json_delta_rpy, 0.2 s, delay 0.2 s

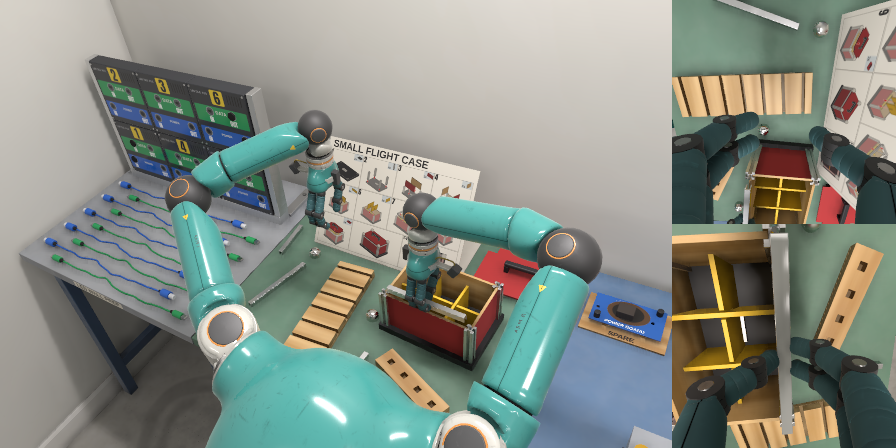R 428 14 158, -5 -4 -100, -100 7 5, 6, tips 0 -12 144, 12 11 146, -12 11 147. L 499 290 248, 0 0 -100, 100 0 0, 44, tips 0 31 145, 12 -30 147, -12 -30 147. Base. Camera -337 -371 1124, 60 47 -65, 52 -84 -12

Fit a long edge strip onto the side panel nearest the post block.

{"right": {"position": {"x": 0.4, "y": -0.1, "z": -2.0}, "grip": 0.00}}
